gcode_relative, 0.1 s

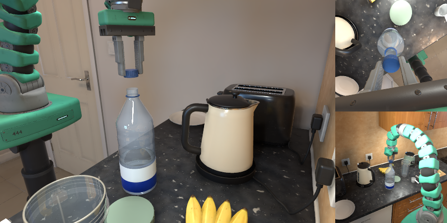R 580 0 318, -1 0 -100, -42 -91 1, 32. Camera 906 -371 385, -49 80 -33, 86 52 -2

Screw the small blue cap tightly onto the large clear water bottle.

G91 G1 X-0.1 Y-0.4 Z-8.3 A0.0 B0.0 C0.0 S22.5
